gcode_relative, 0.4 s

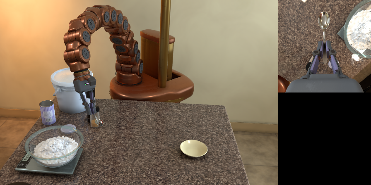R 558 407 156, 2 38 -92, 100 -8 -1, 8. Camera 1073 1328 770, -57 -69 -46, -77 63 1

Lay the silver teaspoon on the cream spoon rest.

G91 G1 X-72.7 Y65.9 Z-8.1 A1.3 B-0.2 C3.4 S7.0
